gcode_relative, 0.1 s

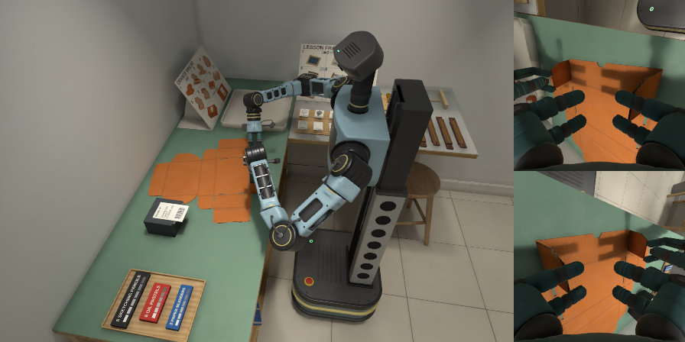R 426 -113 86, -11 56 -82, -15 81 57, 33, tips 19 -25 109, 19 24 109, -19 24 109, -19 -25 110. L 405 -8 85, 11 -56 -82, -16 80 -57, 33, tips 19 25 110, 19 -24 109, -19 -25 109, -19 25 109. Base. Camera 212 992 1027, 14 -72 -68, -99 -16 -3

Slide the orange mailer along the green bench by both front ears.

T1 G91 G1 X2.9 Y-16.2 Z-5.3 A-5.9 B-1.2 C0.0 S27.0
T1 M100 (middle) 0.0 0.9 -0.1
T2 G91 G1 X-3.2 Y15.8 Z-5.2 A5.9 B1.3 C0.1 S27.6
T2 M100 (middle) 0.0 -0.9 -0.1
